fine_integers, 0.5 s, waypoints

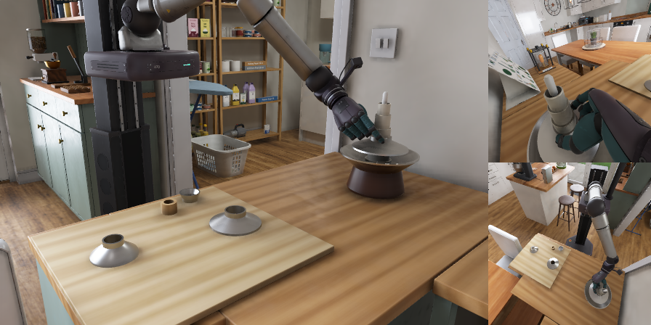R 753 175 147, 66 30 -68, 43 -90 2, 31, tips 18 14 125, 16 75 125, 7 45 62, -10 43 56, -22 41 51. Camera 1086 -808 393, -59 75 -31, 79 62 0
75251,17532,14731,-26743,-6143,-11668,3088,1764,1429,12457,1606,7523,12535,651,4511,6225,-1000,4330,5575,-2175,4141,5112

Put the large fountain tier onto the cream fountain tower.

75409,17591,14722,-26797,-6138,-11507,4494,1623,531,12461,1524,8752,12539,651,4411,6825,-1000,3930,5975,-2075,3841,5412
